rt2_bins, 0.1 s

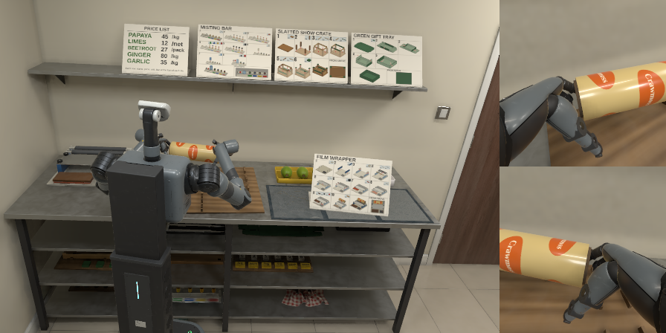R 724 -122 163, 16 50 -85, 99 -12 12, 67, tips 17 -13 122, 28 97 126, 6 44 75, -13 40 67. L 720 165 163, 14 -51 -85, -99 -11 -9, 73, tips 17 13 122, 29 -107 123, 6 -44 75, -13 -40 67. Base. Camera -1326 -572 1131, 89 11 -43, 15 -99 6

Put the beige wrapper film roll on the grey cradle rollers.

0 128 128 128 128 128 128 76 128 128 128 128 128 128 128 128 128 128 128 128 128 128 128 128 128 128 61 128 128 128 128 128 128 128 128 128 128 128 128 128 128 127
